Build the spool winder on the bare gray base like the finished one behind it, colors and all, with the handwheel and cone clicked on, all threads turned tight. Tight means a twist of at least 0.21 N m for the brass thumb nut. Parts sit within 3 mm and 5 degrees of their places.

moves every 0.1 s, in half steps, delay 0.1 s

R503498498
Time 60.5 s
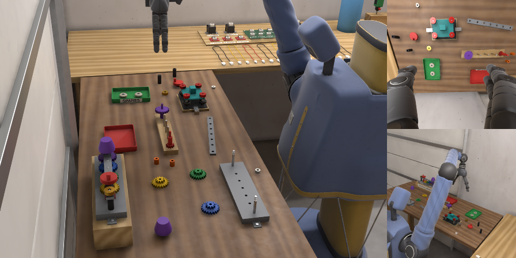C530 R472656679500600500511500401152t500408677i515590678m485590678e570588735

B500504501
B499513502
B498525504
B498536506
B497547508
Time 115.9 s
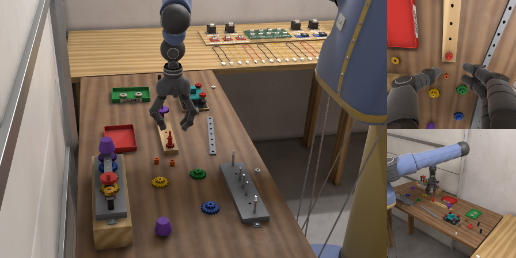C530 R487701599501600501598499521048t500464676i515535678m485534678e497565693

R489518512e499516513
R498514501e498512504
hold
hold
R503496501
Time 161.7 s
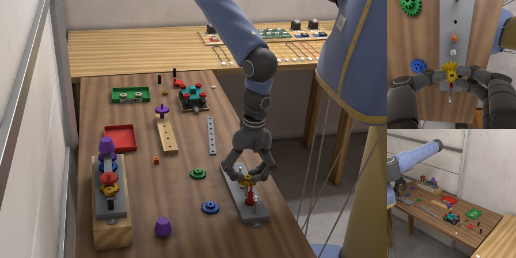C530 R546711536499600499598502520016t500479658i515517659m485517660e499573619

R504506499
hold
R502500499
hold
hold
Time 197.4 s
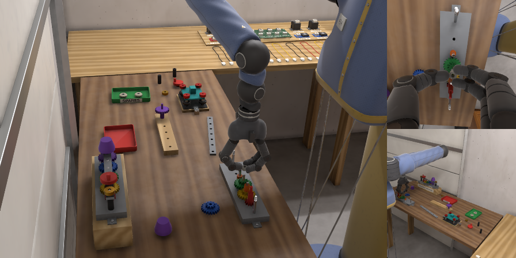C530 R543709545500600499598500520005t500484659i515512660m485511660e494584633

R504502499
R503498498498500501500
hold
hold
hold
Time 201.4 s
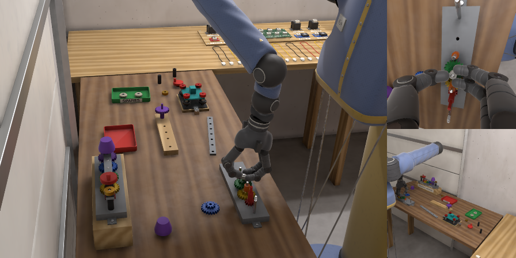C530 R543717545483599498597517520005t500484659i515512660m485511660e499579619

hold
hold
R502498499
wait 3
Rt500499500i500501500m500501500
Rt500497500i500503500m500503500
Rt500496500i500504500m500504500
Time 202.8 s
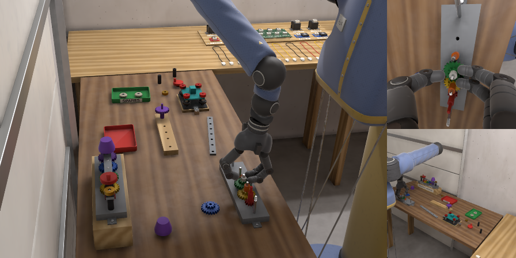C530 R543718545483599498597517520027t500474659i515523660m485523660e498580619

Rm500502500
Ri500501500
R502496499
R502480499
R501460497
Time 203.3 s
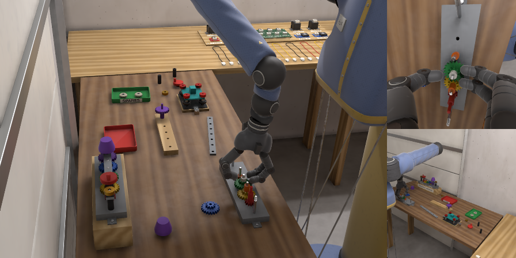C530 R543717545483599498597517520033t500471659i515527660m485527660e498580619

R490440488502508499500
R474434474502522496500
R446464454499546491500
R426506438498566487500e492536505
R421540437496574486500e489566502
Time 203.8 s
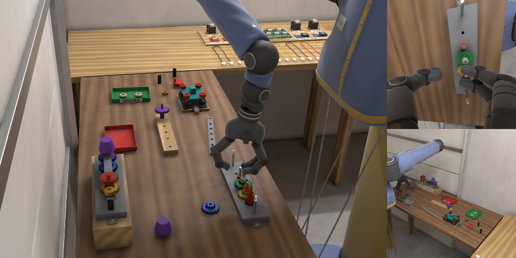C530 R537705540486599501599514502033t500471659i515527660m485527660e499573622

R430556443494572487500e489576505
R445560457493564490500
R460552469494552494500
R481544482494530499500
R495532492496512501500
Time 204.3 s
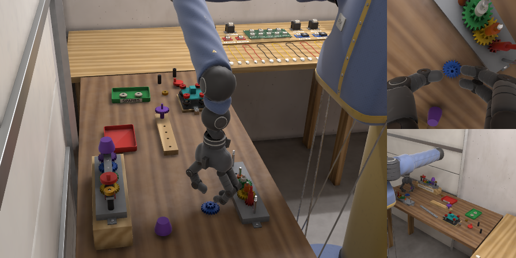C530 R519720526500600501581500441033t500471659i515527660m485527660e497591622

R499516496
R502506499
hold
hold
hold
R502508499500494500500
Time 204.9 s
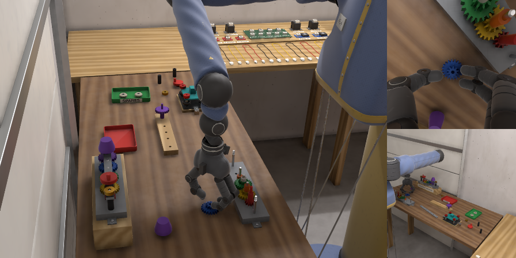C530 R518724525500600500579500439033t500471659i515527660m485527660e496596623

R502518499500490500500
R502522499
R502516499
R502508499
hold
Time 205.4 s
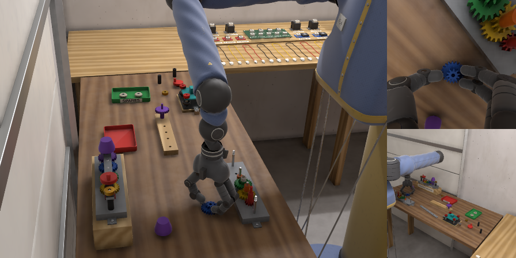C530 R518728525500600500582500443033t500471659i515527660m485527660e497598622

hold
R503498501500502500500t500505500i500496501m500496501
R503498501500506500500
Rt500505500i500495500m500495500
R502500499501502502500t500503500i500495500m500495500
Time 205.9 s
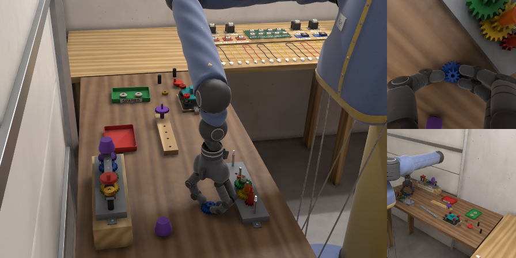C530 R518728526500600500580499441026t500475659i515524660m485524660e496598622

Rt500502500i500495500m500495500
Rt500502500i500495500m500495500
Rt500498500i500501500m500495500
Rt500499500i500499500m500499500
Rt500507496i500495497m500496497
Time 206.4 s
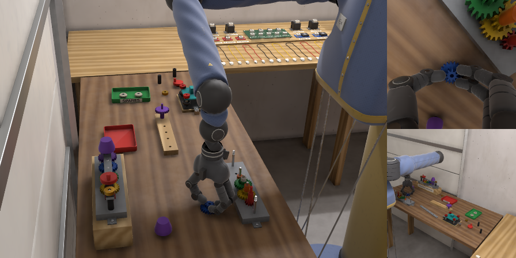C530 R518728526500600500580500440020t500476659i515519660m485518660e497598622

Rt500515492i500488494m500491495
Rt500519489i500485492m500487492
R503498498i500486493m500487493
Ri500485493m500485493
Rt500518490
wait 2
R502488499
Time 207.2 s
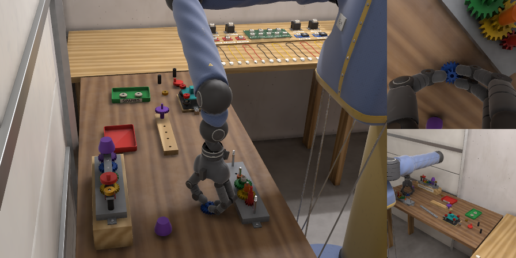C530 R518728525500600500580500440016t500479658i515518659m485518660e497599622

R503476501
R505458504
R511442510500496500500e495458515
R529432529500474500500e495442525
R547434553502450499500e494438535
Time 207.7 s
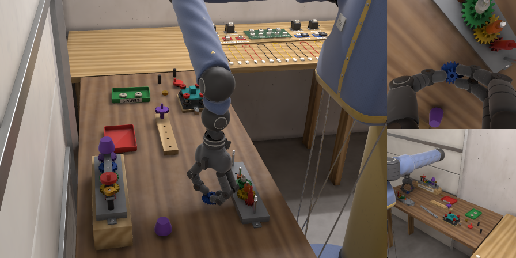C530 R520719527500600500582500443016t500479658i515518660m485518660e496593624

R558438567502438499500e493438545
R560446570502434499500
R563456574502434499500
R561468572502438499500
R553494559502450499500
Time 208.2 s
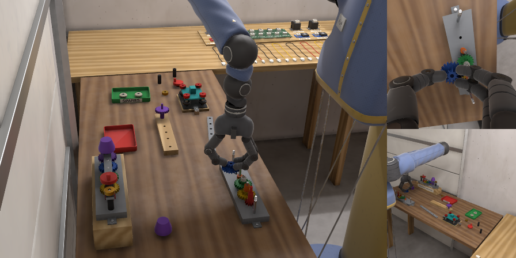C530 R535704546499600499600501498016t500479658i515518660m485518660e495576635

R540516543502464499500
R524528522502482499500e498516501
R510528508502494499500e497516499
R503516501
hold
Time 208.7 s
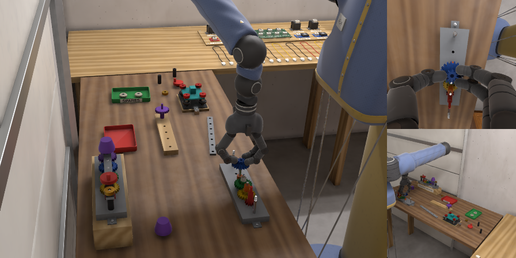C530 R542709555499600500598501520016t500479658i515518660m485518660e494576639

hold
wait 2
R503500498
hold
R502504499501500502500
R502506499
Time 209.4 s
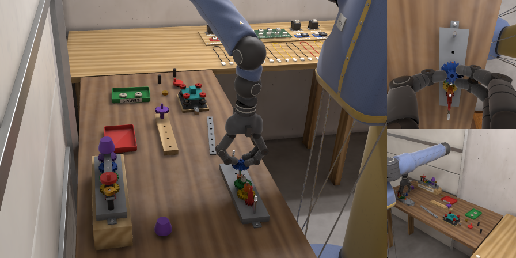C530 R542709555499600500598501520016t500479658i515518660m485518660e494577639

R503506498
R503504498
R503504501
R503506501
hold
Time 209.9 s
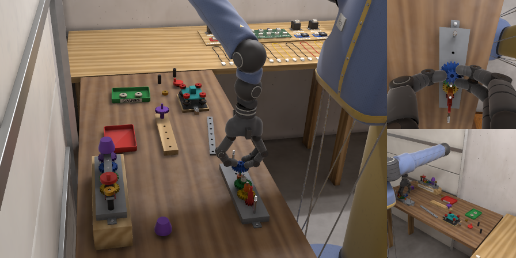C530 R542711555499600500598501520016t500479658i515518660m485518660e494578638

hold
hold
R503508498
R503520498
R502520499
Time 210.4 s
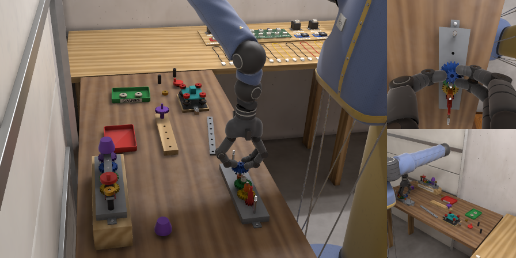C530 R542713555499600500598501520016t500479658i515518660m485518660e494579638

R502516499
R502514499
R503512498
hold
R502500499
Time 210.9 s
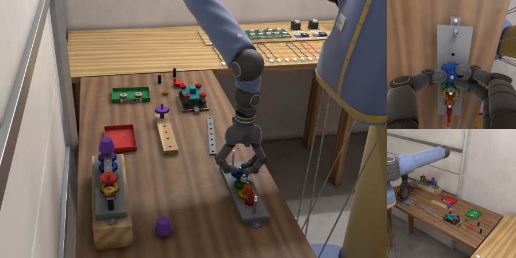C530 R542718555499600500598501520016t500479658i515518660m485518660e493583637

hold
hold
Rt500513493i500488494m500488494
Rt500505498i500496498m500496498
Rt500499500i500501500m500501500
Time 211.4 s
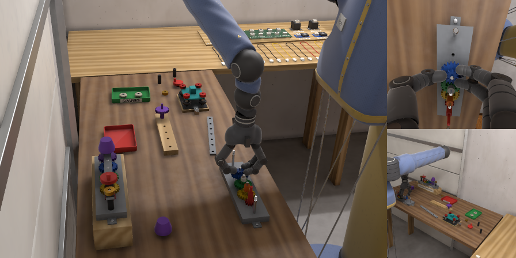C530 R542718555499600500598501520016t500479658i515518660m485517660e493584637

Rt500498500i500502500m500502500
Rt500497500i500504500m500504500
Rt500496500i500504500m500504500
Rt500488500i500512500m500512500
Rt500491500
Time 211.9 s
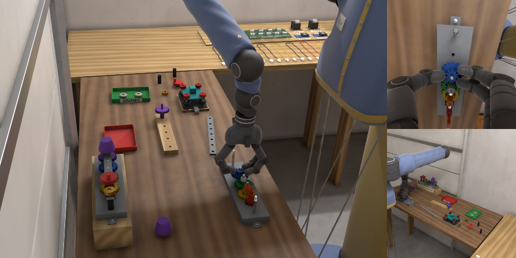C530 R542718555499600500598501520025t500475658i515522660m485522660e493584637

hold
hold
R503496498
R503480498
R499462503
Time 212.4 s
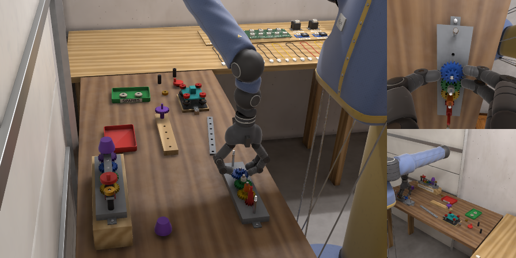C530 R542718555499600500598501520043t500466658i515532660m485531660e493584637

R491446527500498500500
R482442557500496500500e496450574
R467460588500494500500e493460607
R458486611502492499500e493482629
R454500620502490499500e498494640
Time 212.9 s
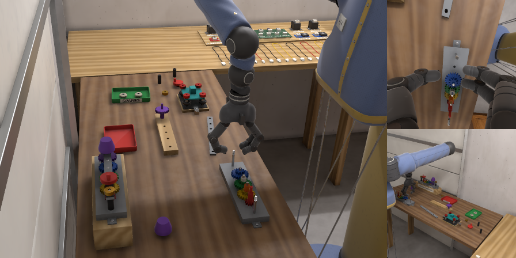C530 R536706569498600499597502524043t500466658i515532660m485532660e493573652

R456502622502490499500e506494644
R456498622502490499500e514494646
R454498620500488500500e524494647
R454500620500488500500e533496646
R454500620503490501500
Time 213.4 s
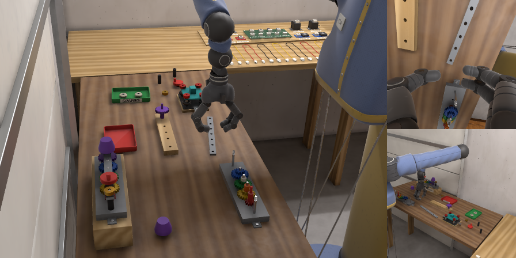C530 R523707603499600499594501534043t500466658i515532660m485532660e495571691

R456498622503490501500
R457500621502490499500e555502636
R454500620500490500500e564502630
R454498620501490502500e569504627
R454498620503490501500e572508620
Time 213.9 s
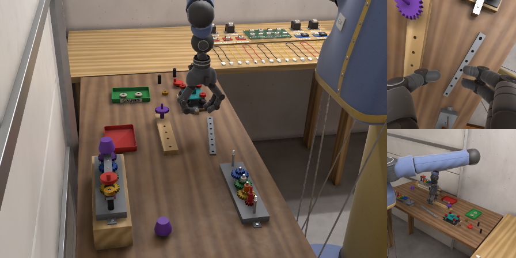C530 R509707637500600499590501543043t500466658i515532660m485532660e509570729

R454500620503490501500e574510609
R454500620503490501500e576510601
R454498620501490502500e578512594
R454498620501490502500e578518587
R454498620503490501500e577540581
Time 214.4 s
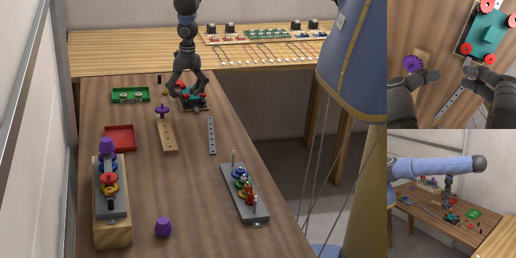C530 R496708671500600499586501552043t500466658i515532660m485532660e530573759

R454500620503490501500
R454500620501490502500
R454498620501490502500
R454500620503490501500e547514536
R453506619503488501500e535506525
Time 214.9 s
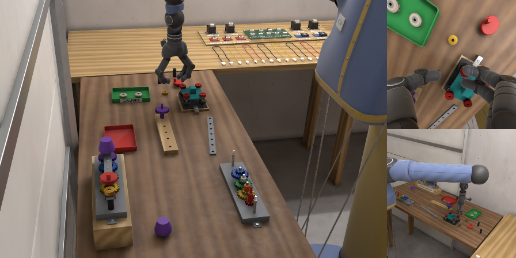C530 R483708704500600499580501560043t500466658i515532660m485532660e550581778

R452516617503488501500
R456520612503490501500
R462520603501492502500
R468518586502494503500
R474516567504494502500e502522503
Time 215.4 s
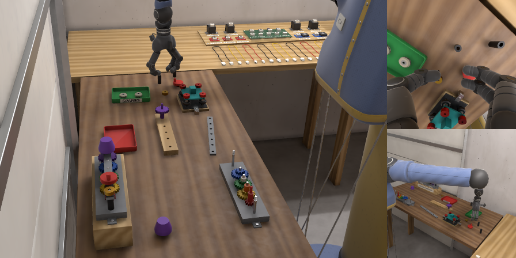C530 R471714735501600499574500567043t500466658i515532660m485532660e558584784

R485518539e499530503
R493522514e494530499
R499514503501500502500e497518499
hold
hold
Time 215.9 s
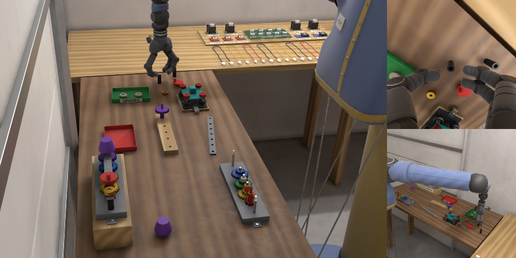C530 R468719743500600500572500569043t500466658i515532660m485532660e559590785

hold
hold
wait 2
R502496496
R502494496
hold
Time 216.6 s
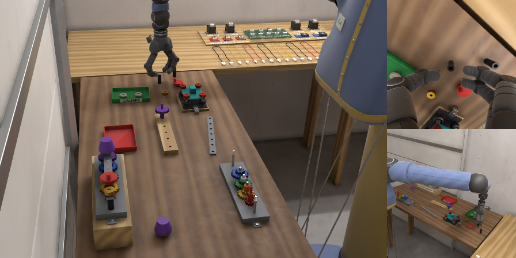C530 R468719743500600500573500569043t500466658i515532660m485532660e559590785

hold
hold
R500512500t500507500i500495500m500495500
R499526503
R501530502t500506500i500495500m500495500
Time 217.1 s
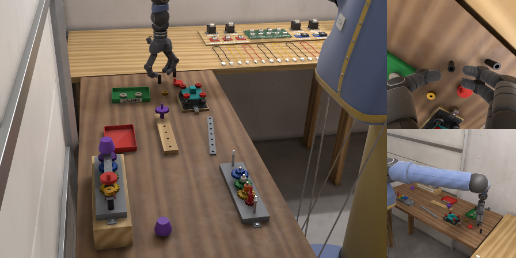C530 R468721743500600500572500569038t500470659i515530660m485530660e559590784

R503526501t500503500i500495500m500495500
R503518498i500495500m500495500
R502510496t500502500i500495500m500495500
R503504498t500502500i500495500m500495500
Rt500503500i500495500m500495500
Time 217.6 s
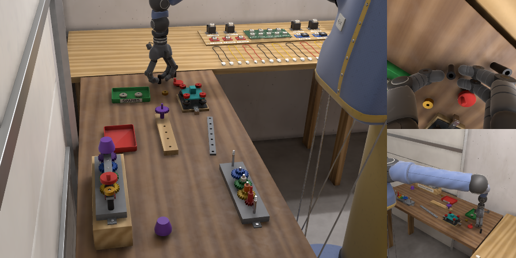C530 R467727743500600500573500569026t500474659i515523660m485523660e557592783

Rt500504500i500495500m500495500
Rt500504500i500495500m500495500
Rt500504500i500495500m500495500
Rt500504500i500495500m500495500
Rt500504500i500495500m500495500
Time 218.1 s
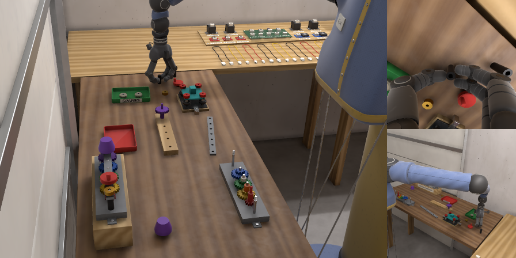C530 R468727743500600500573500569014t500479659i515516660m485516660e557593783

Rt500504500i500495500m500495500
Rt500499500i500501500m500495500
Rm500495500
R502496499t500502498i500497498m500500499
R502486499t500505498m500500499
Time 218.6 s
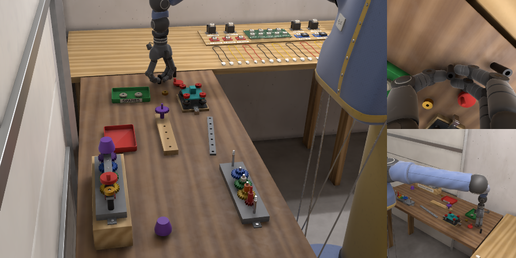C530 R468727743500600500573500569008t500480659i515514660m485508660e557593784

R502474496
R505456490i500496499
R509444480i500495498
R519444452
R531454423500502500500e490484492
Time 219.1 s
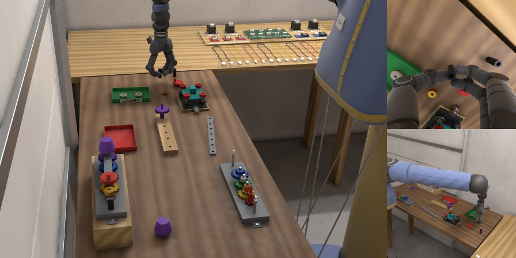C530 R468719741500600500573500569007t500482659i515514661m485509659e559591785

R535462403
R537470399501502497500
R539476398501504497500
R539478398
R539478398499502498500e467488479
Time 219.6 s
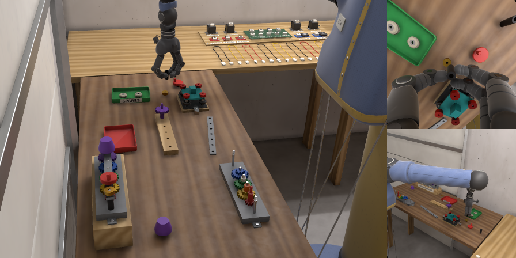C530 R477710717500600501574500567007t500482659i515514661m485509659e555587782

R539482398497502499500e464486474
R538484397497502499500e458488468
R540486397499502498500
R539486398499504498500
R539488398
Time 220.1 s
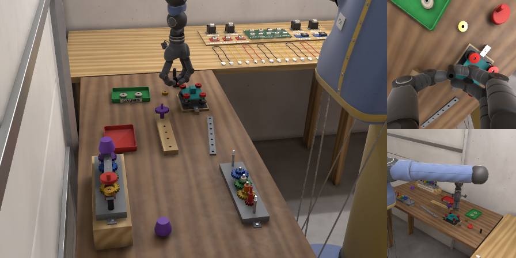C530 R488706687500600500576500565006t500482659i515514661m485509659e544584774

R539488398499502498500e444490448
R538490397500502500500e441486443
R538492397500502500500e440492437
R539494396499502498500e440498434
R540496397499504498500e443498435
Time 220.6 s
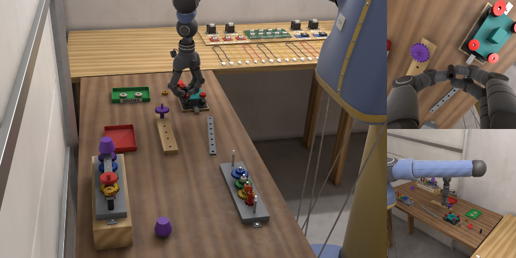C530 R498704659500600501577500563006t500482659i515514661m485509659e527581758

R539496398e443500427
R539494398498502501500e445500419
R539494396498502501500e446498418
R540494397499502498500e448502410
R540494397499502498500e452502407
